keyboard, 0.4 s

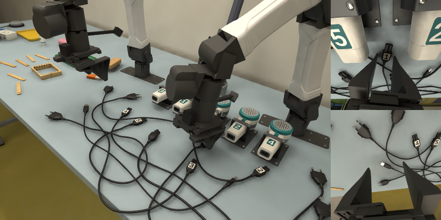R -193 310 647, 5 100 0, 80 -4 -60, 75. L 134 404 461, -8 99 -7, 57 -1 -82, 36. Camera 1269, 3 55 83, 100 -6 0

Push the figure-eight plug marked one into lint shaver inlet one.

L> f2
